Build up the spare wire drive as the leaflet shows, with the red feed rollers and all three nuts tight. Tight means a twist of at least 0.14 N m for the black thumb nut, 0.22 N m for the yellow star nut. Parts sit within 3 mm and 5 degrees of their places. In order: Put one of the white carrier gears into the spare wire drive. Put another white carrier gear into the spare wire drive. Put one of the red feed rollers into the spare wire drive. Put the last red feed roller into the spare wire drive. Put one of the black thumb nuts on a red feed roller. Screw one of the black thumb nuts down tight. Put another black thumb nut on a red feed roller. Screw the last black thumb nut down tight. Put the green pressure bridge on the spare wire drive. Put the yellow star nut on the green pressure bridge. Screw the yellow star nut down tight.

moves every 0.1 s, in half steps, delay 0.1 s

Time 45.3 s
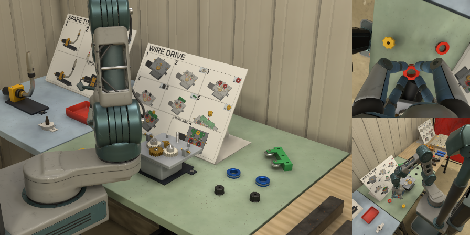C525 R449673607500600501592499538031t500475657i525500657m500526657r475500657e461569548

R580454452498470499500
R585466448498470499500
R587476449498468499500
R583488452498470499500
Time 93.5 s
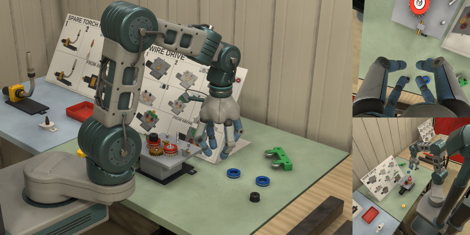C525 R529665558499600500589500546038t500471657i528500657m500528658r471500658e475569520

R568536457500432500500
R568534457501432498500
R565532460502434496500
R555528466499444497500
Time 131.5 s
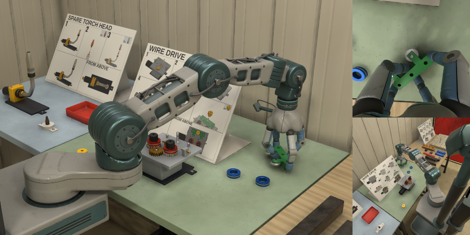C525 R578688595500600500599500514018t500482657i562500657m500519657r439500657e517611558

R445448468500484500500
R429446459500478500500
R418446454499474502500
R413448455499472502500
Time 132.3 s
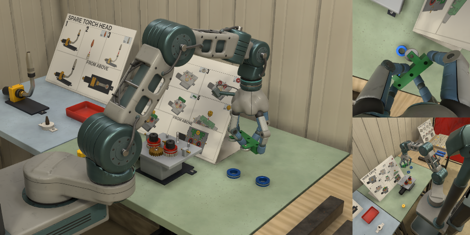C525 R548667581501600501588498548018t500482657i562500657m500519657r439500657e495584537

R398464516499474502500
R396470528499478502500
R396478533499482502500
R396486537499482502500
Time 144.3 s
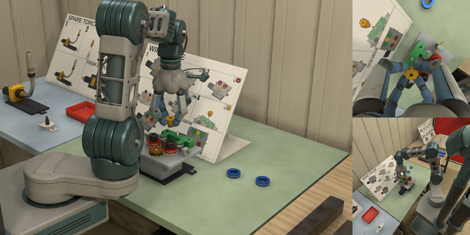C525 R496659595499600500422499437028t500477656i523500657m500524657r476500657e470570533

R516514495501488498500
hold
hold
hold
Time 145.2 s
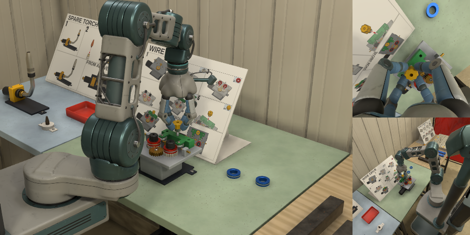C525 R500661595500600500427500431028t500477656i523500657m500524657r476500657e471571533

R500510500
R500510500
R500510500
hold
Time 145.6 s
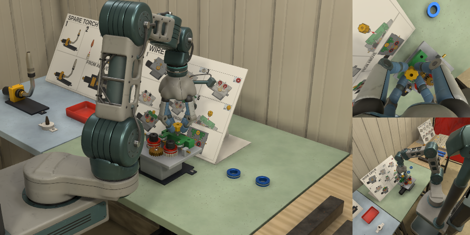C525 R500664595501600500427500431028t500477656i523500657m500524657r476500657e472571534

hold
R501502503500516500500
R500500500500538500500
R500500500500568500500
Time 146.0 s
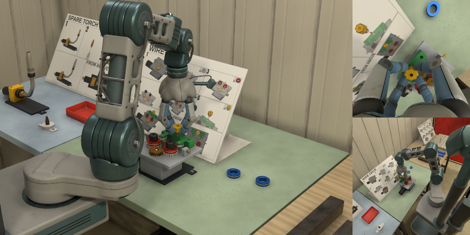C525 R500664595500600500425500434028t500477656i523500657m500524657r476500657e472571535

R500502500501592498500
R500502500501604498500
R499502502500606500500e501502498
R499502502500606500500
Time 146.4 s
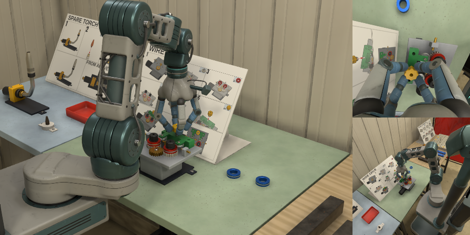C525 R500664595501600500401501489028t500477657i523500657m500524657r476500657e471571534

R499502502501606498500
R499502502500606500500
R499502502500606500500
R499502502500604500500
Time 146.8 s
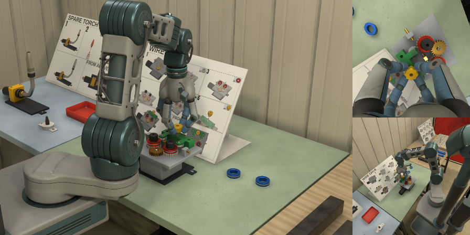C525 R499664595501600500422501562028t500477657i523500657m500524657r476500657e472571534

R499502502500604500500
R499502502500606500500e501504498
R499502502500606500500
R499502502501606498500
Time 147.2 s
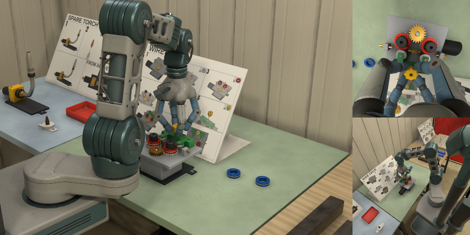C525 R499664595500600499487501599028t500477657i523500657m500524657r476500657e472571535

R501502503500606500500
R501502503502606501500
R501502503502606501500
R501502503500606500500
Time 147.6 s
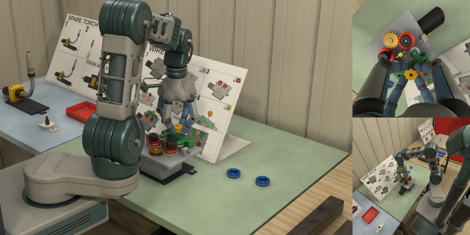C525 R499664595501600500561500579028t500477657i523500657m500524657r476500657e471571535

R501502503500606500500
R501502503500606500500
R501502503501606498500
R501502503501606498500e503504499
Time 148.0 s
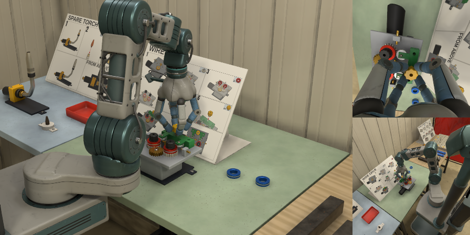C525 R499664595500600500599500514028t500477656i523500657m500524657r476500657e471570535

R501502503502606501500
R502502501502606501500
R502502501500606500500
R502502501501606498500
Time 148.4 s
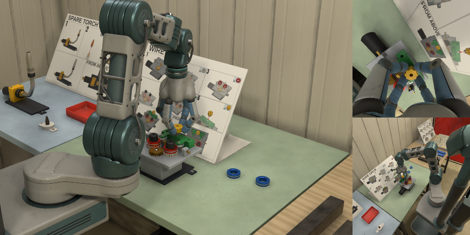C525 R499665595500600499574499433028t500477656i523500657m500524657r476500657e472570535

R502502501503606499500
R502502501502606501500
R502502501500598500500i478501489r522501489
R502502501500562500500i478501489r522501489
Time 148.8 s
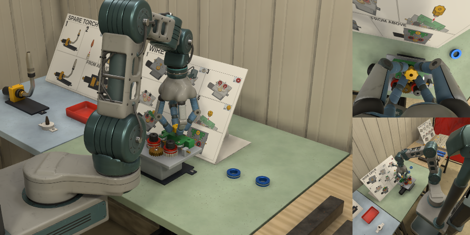C525 R500665595500600500515500401028t500477656i523500657m500524657r476500657e471570536

R499502502501524498500i478501489m499478489r522501489
Rt500512495i478501489m499478489r523501489
Ri478501489m499478489r523501489
Ri478501488m499478489r522501488
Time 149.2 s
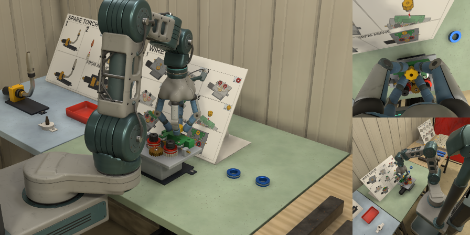C525 R500665595501600500487500401028t500477657i523500657m500524657r476500657e471569536

R502502501500498500500t500506497i488501495m500489495r512501495
Rt500500499i499500500m500501500r499500500
R501502503500492500500t500498500i502500500m500502500r498500500
R499502502500484500500t500496500i504500500m500504500r496500500
R500502500500466500500i504500500m500503500r497500500
R500500500500440500500t500497500i503500500
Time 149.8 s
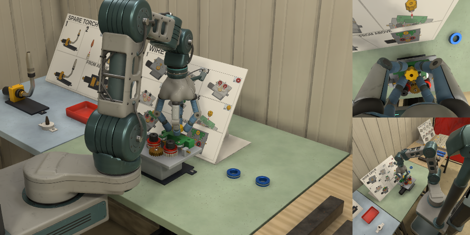C525 R500665595501600500492500400034t500475656i525500657m500527657r473500657e471570536

R500500500500418500500t500498500i503500500r498500500
R500500500500402500500t500498501i503500500m500501500
R500500500500394500500t500498501
R501498498500392500500m500501500r499500500
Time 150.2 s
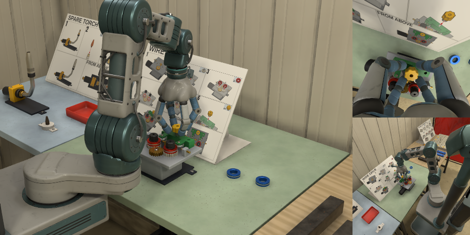C525 R499665595501600500546500411039t500471657i529500658m500529657r471500657e471570536

R500500500500392500500
R500500500498390499500
R500500500498390499500e504508497
R500500500499392502500
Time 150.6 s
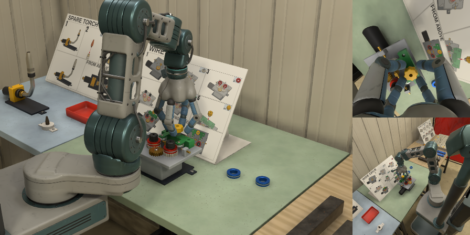C525 R500665595501600500598499481041t500470657i530500658m500530657r470500657e471570535

R501500498499392502500
R502500501500390500500
R500500500498390499500
R498500499498392499500
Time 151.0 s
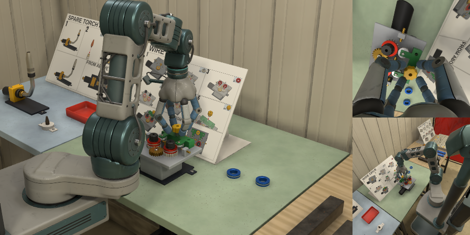C525 R500665595501600500587500549041t500470657i530500658m500530657r470500657e472571535

R499500502500392500500
R500500500499390502500
R501500498497390501500
R500500500498392499500
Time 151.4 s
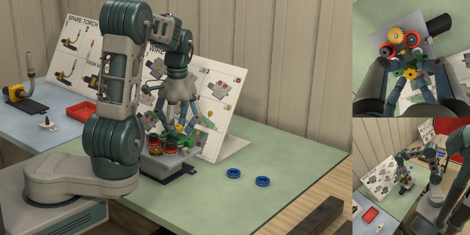C525 R500665595500600500515500599041t500470657i530500658m500530657r470500657e472571535

R499500502500392500500
R500500500500392500500
R500500500500392500500
R500500500500390500500
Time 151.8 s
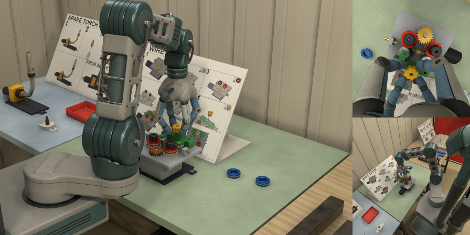C525 R500665595500600500448500586041t500470657i530500658m500530657r470500657e472571535

R500500500500390500500
R500500500498392499500
R500500500498392499500
R500500500500390500500
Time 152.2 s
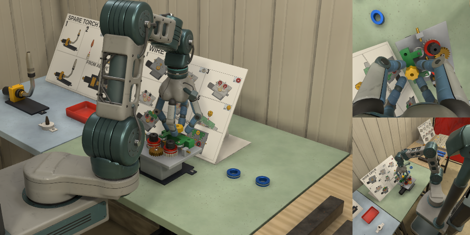C525 R500665595500600500403500523041t500470657i530500658m500530657r470500657e472571535

R500500500500414500500
R500500500500458500500
hold
hold
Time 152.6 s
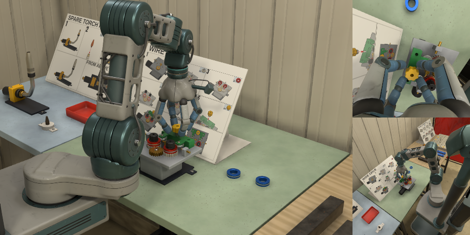C525 R500665595500600500406500465041t500470657i530500658m500530657r470500657e472571535

hold
Rt500505500i495500500m500496500r505500500
hold
Rt500505500i495500500
R500498500500504500500t500505500i495500500m500496500r505500500e501506494
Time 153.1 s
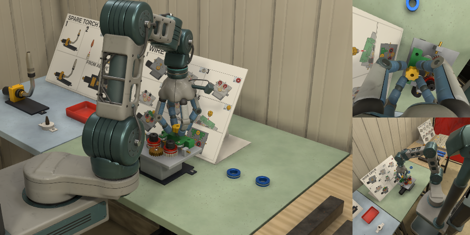C525 R500665595500600500406500465035t500474657i527500658m500528657r473500657e472571535

R500498500500518500500t500505500i494500500m500496500r505500500
R501500498500538500500t500505500i499500499m500499500r505500500
R500502500500566500500t500501499i497500498m500498499r501500499
R500502500500592500500t500506497i489500495m500490496r509500496
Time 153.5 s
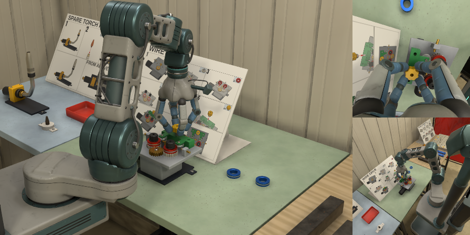C525 R500665595501600500402500478029t500478658i525500658m500526658r477500658e472572535

R501500498500604500500t500511494i480500491m500481491r517500491
R501500498501606498500t500515492i476500488m500477488r522500488
R501500498501606498500t500514493m500478489r521500489
R501498498502606501500
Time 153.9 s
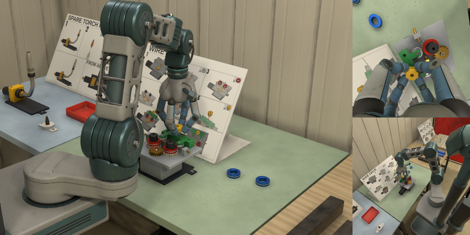C525 R500665595501600499412501547026t500479657i523500657m500524657r478500657e472571535

R500498500502606501500
R500498500500606500500
R500498500500606500500
R500498500500606500500
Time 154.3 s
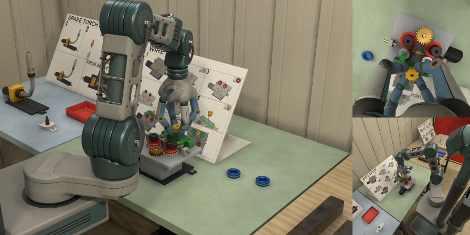C525 R500665594500600500480501598026t500479657i523500657m500524657r478500657e472570535

R500498500501606498500e500506496
R500500500501608498500
R500498500503608499500
R500500500500606500500
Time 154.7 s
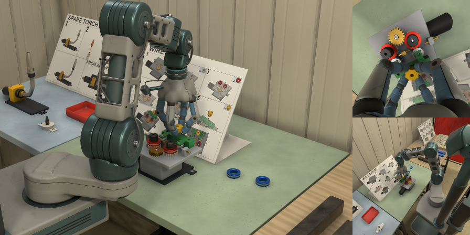C525 R499665594501600500546500589025t500480656i523500657m500524657r478500657e472571534

R500500500500606500500
R500498500500606500500
R500498500500606500500
R500500500501606498500
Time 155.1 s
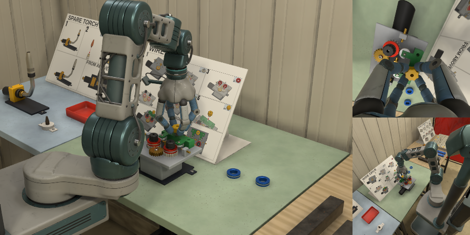C525 R499665594500600500595500531025t500479657i523500657m500524657r478500657e472571535

R500500500501606498500
R500498500500606500500
R500500500500606500500
R500500500500608500500
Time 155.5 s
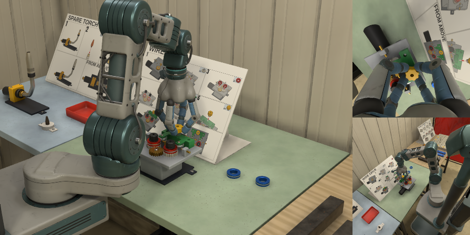C525 R499665595500600500589499455025t500479657i523500657m500524657r478500657e471570535

R500500500500608500500
R500500500500606500500
R500500500501606498500
R501500498501598498500e500502496
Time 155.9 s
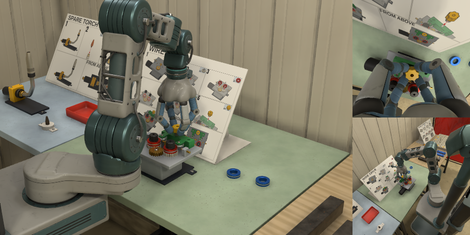C525 R499665595500600500531500405025t500480656i523500657m500524657r478500657e471570536

R501500498500562500500
R501498498499524502500
hold
hold
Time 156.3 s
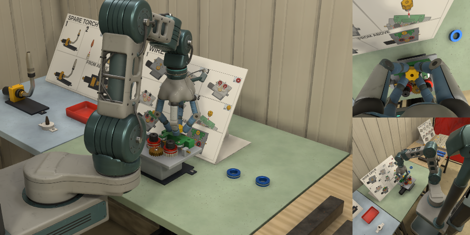C525 R499665595500600500484500401025t500479657i523500657m500524657r478500657e471570536

Rt500510495i483501492m500483492r516501492
R498500499500496500500t500503499i494500498m500494498r506500498
R498500499500488500500t500499500i501500500m500501500r499500500
R498500499500476500500t500497500i503500500m500503500r497500500
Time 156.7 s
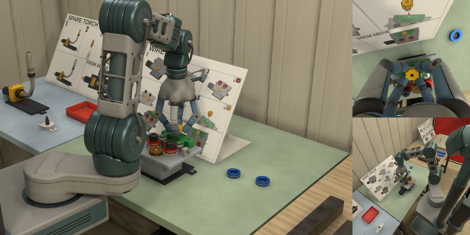C525 R499665595500600500486500401027t500479657i524500658m500525657r478500657e471570536

R498500499500454500500t500495500i505500500m500505500r495500500
R500500500500430500500t500491500i508500500m500509500r491500500
R500500500500410500500t500491500m500505500r493500500
R500500500500396500500t500495500i503500500
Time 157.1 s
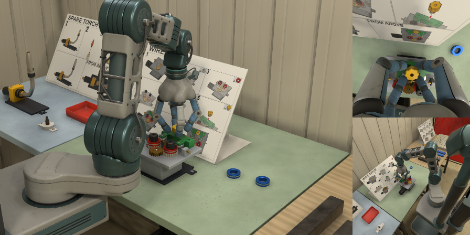C525 R499665595501600500526500403041t500471657i530500658m500531657r471500657e471570536

R501500498500392500500
R501500498500390500500
R500500500500390500500
R499500502498390499500
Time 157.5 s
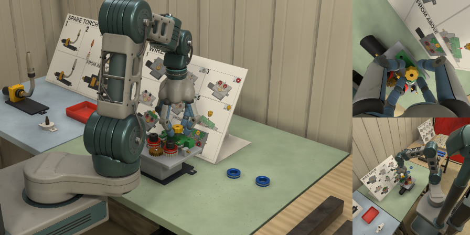C525 R499665595501600500587500451045t500468657i532500658m500532657r469500657e471570535

R500498500498392499500
R500500500499392502500
R500500500499390502500
R502500501500390500500
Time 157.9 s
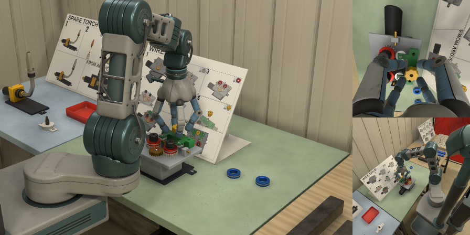C525 R499665595500600500596500528045t500468657i532500658m500532657r468500657e471570535

R500498500500392500500
R500500500498392499500
R500500500498390499500e502508496
R500500500500390500500
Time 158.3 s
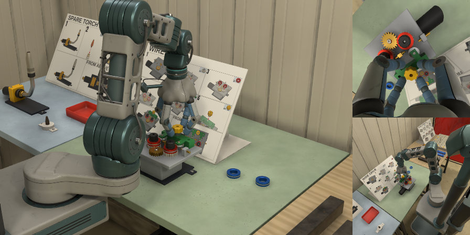C525 R499665595501600500546500589045t500468657i532500658m500532657r468500657e471570535

R499500497500392500500
R500500500500392500500
R499500502498390499500
R501500498498390499500
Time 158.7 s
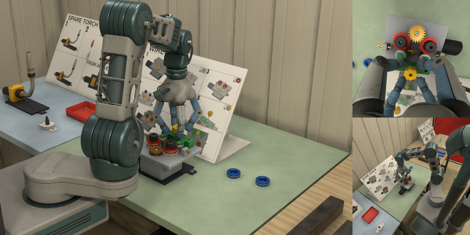C525 R499665595501600500459500591045t500468657i532500658m500532657r468500657e472571534

R500500500500392500500
R500500500500392500500
R501500498498390499500
R500500500498390499500
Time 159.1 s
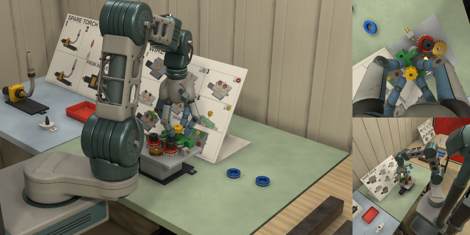C525 R499665595501600500410500543045t500468657i532500658m500532657r468500657e472571534

R500500500500392500500
R500500500500392500500
R501500498500390500500
R500500500498398499500
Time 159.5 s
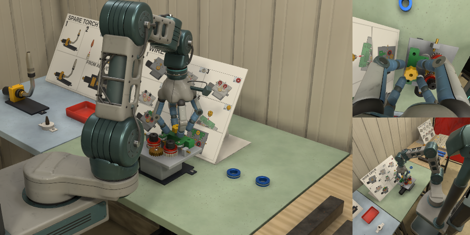C525 R499665595500600500406500465045t500468657i532500658m500532657r468500657e472571534

R500500500498436499500
R500500500500476500500
R500500500
hold
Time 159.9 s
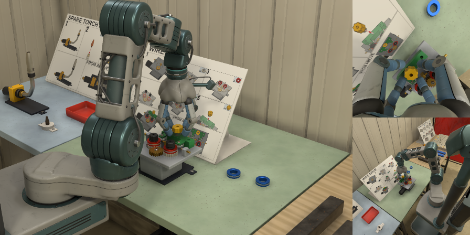C525 R499665595501600500427500432045t500468657i532500658m500532657r468500657e472571535

hold
Rt500504501i494500500m500496501r504500501
hold
Rt500504500m500495500r504500500
R500498500500504500500t500506500i494500500m500494500r506500500
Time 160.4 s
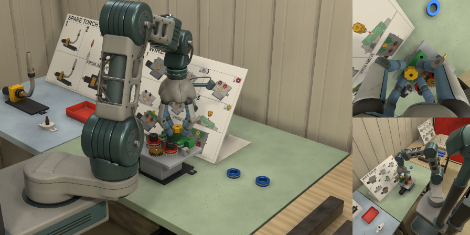C525 R499665595501600500426500432040t500471658i528500658m500530658r471500658e472571534

R500500500500518500500t500506500i494500500m500494500r506500500
R500500500500538500500t500505500i494500500m500494500r505500500
R500500500500566500500t500501500i499500500m500494500r501500500
R497500501500592500500t500504498i494500497m500495497r506500497e501506498
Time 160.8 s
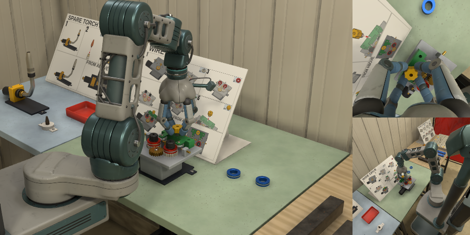C525 R499665595501600500418500443029t500476658i523500658m500524658r476500658e472571534

R499500502500604500500t500510495i485500493m500487493r515500493
R500500500500606500500t500515493i477500488m500479489r522500489
R499500502500606500500t500516492i476500487m500477488r524500488
R499500502501606498500r523500488
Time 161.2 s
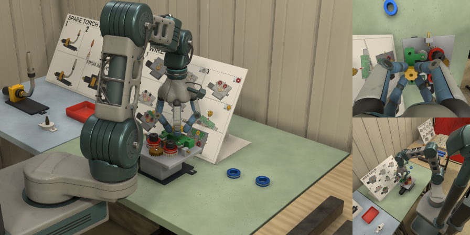C525 R499665595500600499401501511026t500477657i522500658m500522657r477500657e472572535

R499498502503606499500t500515493
R499498502502606501500i477500488
R499500502500606500500
R499500502500606500500
